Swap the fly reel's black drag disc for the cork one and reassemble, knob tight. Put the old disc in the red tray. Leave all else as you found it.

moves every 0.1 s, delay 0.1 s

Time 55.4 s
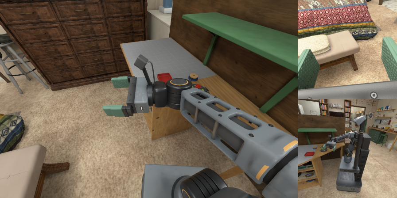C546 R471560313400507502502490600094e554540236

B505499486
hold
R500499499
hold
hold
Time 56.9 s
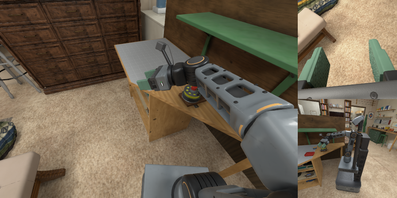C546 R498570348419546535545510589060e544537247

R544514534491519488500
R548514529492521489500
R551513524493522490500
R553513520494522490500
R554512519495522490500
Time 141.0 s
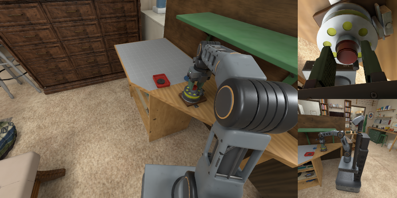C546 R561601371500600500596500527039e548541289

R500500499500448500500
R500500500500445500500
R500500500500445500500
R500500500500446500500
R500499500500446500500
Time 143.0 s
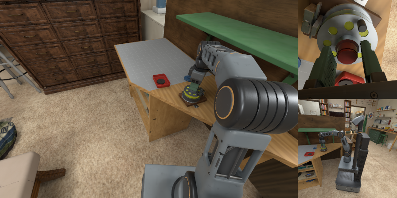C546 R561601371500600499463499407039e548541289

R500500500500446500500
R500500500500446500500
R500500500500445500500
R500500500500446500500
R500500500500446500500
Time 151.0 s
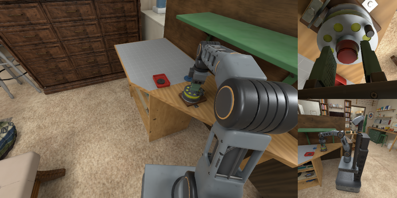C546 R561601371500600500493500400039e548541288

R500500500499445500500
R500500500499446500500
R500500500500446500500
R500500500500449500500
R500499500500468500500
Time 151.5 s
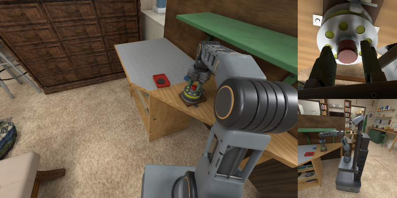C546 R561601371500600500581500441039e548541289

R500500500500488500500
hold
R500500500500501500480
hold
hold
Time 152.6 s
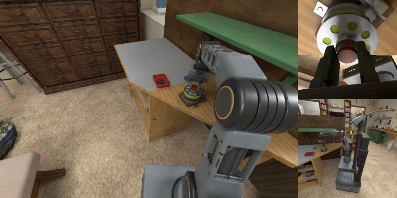C546 R561601371501600500590499457029e548541288

R500500500500545500500
R500500500500553500500
R500500500500554500500
R501500500501555500500
R501500500501555500500
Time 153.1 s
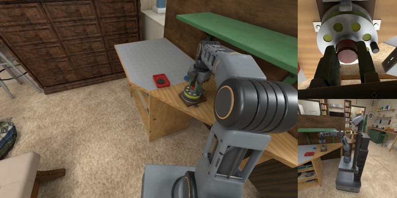C546 R561601371500600500529500404029e548541289

R501500500500554500500
R500500500500555500500
R500500500500555500500
R500500500500555499500
R500500500500554499500
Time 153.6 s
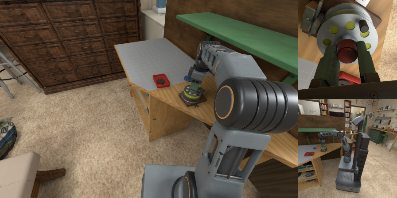C546 R561601371500600500434500425029e548541289

R500500500501555500500
R500500499501554500500
R500500499500554499500
R500500499500555499500
R500500499500555499500
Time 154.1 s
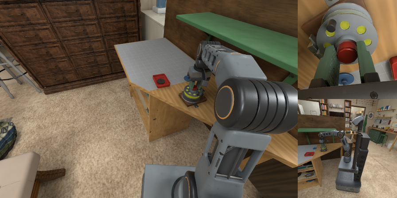C546 R561601371500600500402500518029e548541288

R500500499500554500500
R500500499500554500500
R500500500500555500500
R500500500500555500500
R500500500500554500500
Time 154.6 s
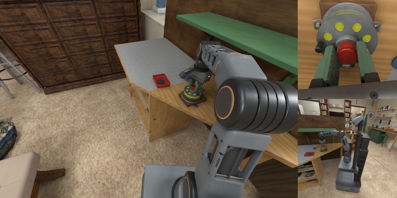C546 R561601371500600500464500593029e548541289

R500500500500554500500
R500500500500555500500
R500500500500555500500
R500500500500555500500
R500500500500554500500
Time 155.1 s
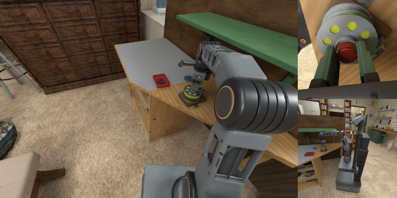C546 R561601371500600500561500579029e548541289

R500500500500554500500
R500500500500551500500
R500500500500532500500
R500500500500512500500
hold
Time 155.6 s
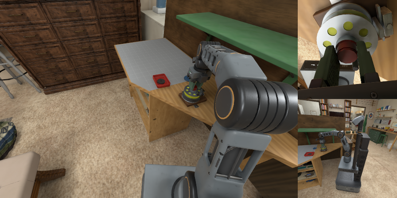C546 R561601371500600500599500513029e548541288

hold
R500500500500500500511
hold
hold
hold
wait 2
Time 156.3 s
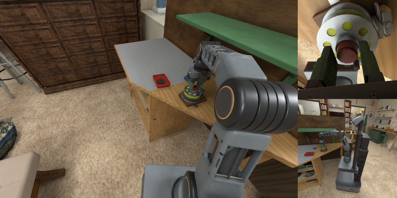C546 R561601371500600500599500512040e548541288

R500500500500496500500
R500500500500479500500
R500500500500461500500
R500500500500452500500
R500500500500450500500
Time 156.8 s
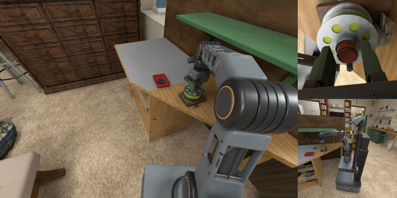C546 R561601371500600500582500557040e548541288

R500500500500450500500
R500500500500450500500
R500500500500450500500
R500500500500450500500
R500500500499450500500
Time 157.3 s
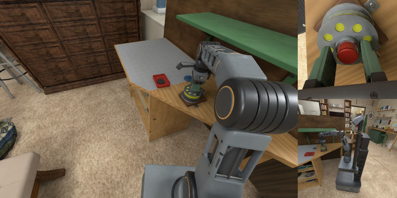C546 R561602371500600500511500599040e548541288

R500499500499451500500
R500500500500451500500
R500500500500450500500
R500500500500450500500
R500500500500453500500
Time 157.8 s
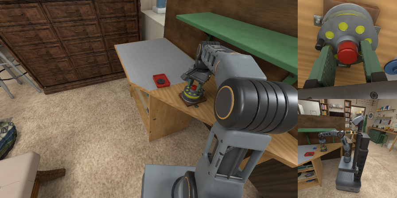C546 R561601371500600500421500561040e548541288

R500500500500471500500
hold
hold
R500500500500500500479
hold
hold
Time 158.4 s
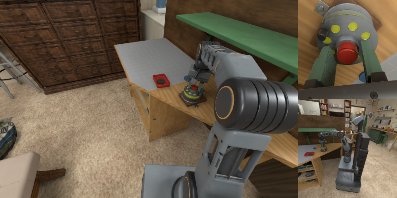C546 R561601371500600500408500538040e548541288

hold
hold
hold
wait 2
R500500500500518500500
R500500500500535500500
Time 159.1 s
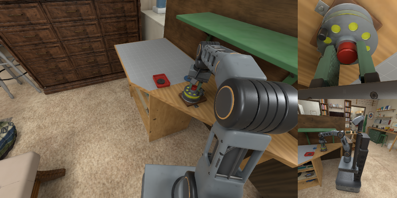C546 R561601371500600500412500548029e548541288

R500500500500541500500
R500500500500541500500
R500500500500542500500
R500500500500540500500
R500500500500531500500
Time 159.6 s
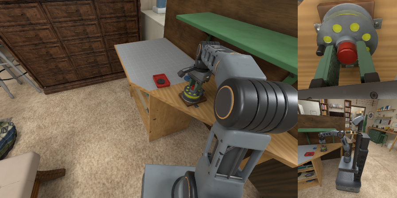C546 R561602371500600500470500595029e548541289

R500500500500522500500
R500500500500517500500
R500500500500516500500
R500500500500516500500
R500500500500516500500
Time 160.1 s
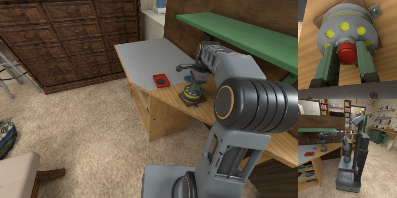C546 R561602371500600500505500600029e548541289

R500500500500515500500
R500500500500515500500
R501500500500512500500
R501500500500508500500
R500500500500506500500
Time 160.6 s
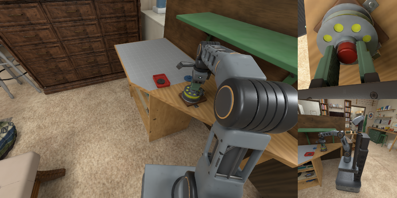C546 R561602371500600500527500596028e548541289

R500500500500506500500
R500500500500500500500
hold
hold
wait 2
R500500500500505500500
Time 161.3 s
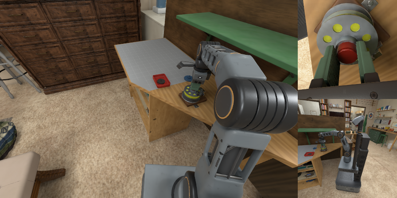C546 R561602371500600500530500596028e548541289

R500500500500511500500
R500500500500515500500
R500500500500516500500
R500500500500513500500
R500500500500509500500
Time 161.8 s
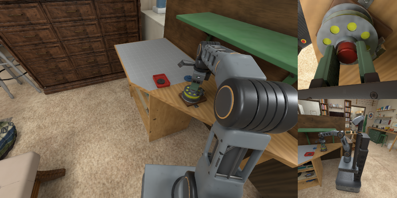C546 R561602371500600500548500588028e548541289

R500500500500507500500
R500500500500499500500
hold
hold
hold
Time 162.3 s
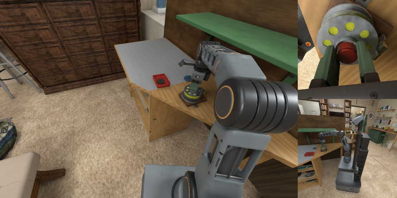C546 R561602371500600500551500586028e548541289

hold
R500500500500506500500
R500500500500512500500
R500500500500516500500
R500500500500495500500
hold
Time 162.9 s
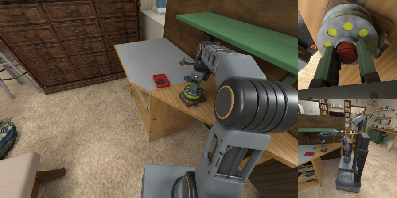C546 R561602371500600500561500579029e548541289

R500500500500495500500
hold
hold
R500500500500500500518
hold
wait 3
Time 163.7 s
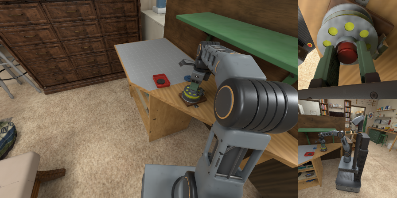C546 R561602371500600500553500585038e548541289

hold
hold
hold
R499490500501500501500
R496481500503501502534
R487475499510505509500
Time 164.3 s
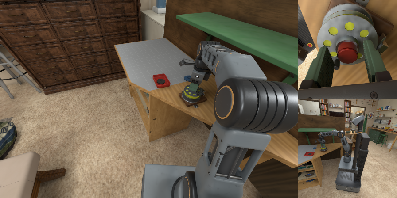C546 R560599371499600501554500584046e548540287

R479474498516509516500
R481475493520515519500
R489478489521519520500
R501480484519523519500
R511483482516524517500
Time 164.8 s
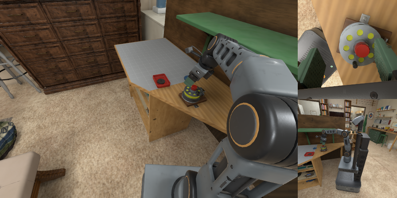C546 R553587368476592532571494570079e546536271

R512488485513521513500
R509493490509514509500
R505497496504507505500
R502499499
hold
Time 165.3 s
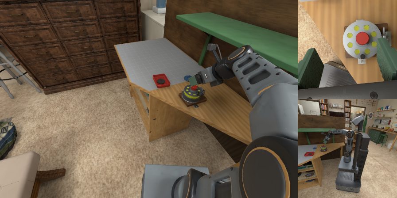C546 R557581362472576558590500543080e541536255

hold
hold
hold
hold
hold
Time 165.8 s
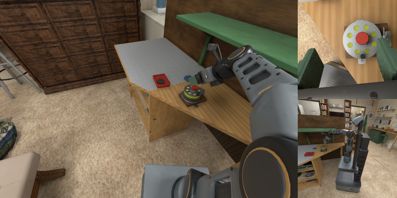C546 R557581362472576558590500543080e541536255

hold
hold
hold
hold
hold
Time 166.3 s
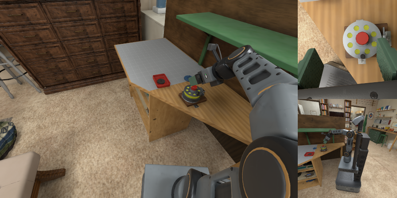C546 R557581362472576558590500543080e541536255

done
